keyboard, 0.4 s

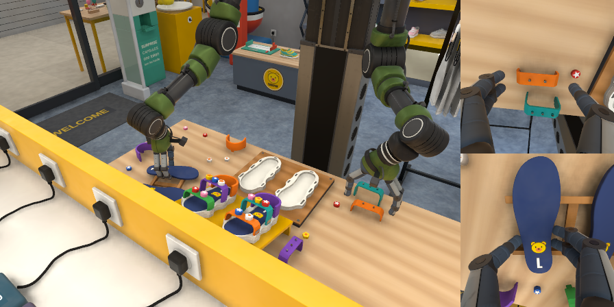R -225 667 874, 5 100 -1, -14 0 -99, 46, tips 0 -33 146, 12 32 147, -12 29 147. L 359 633 672, 0 100 0, -83 0 56, 103, tips 0 61 146, 12 -59 147, -12 -59 147. Base. Camera 691, -2 57 82, 100 3 0

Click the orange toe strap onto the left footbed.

R> d2 r16 s2 k4 e3 j1 x17 thumb 0 6 -1 index 0 -5 -2 middle 0 -5 -1
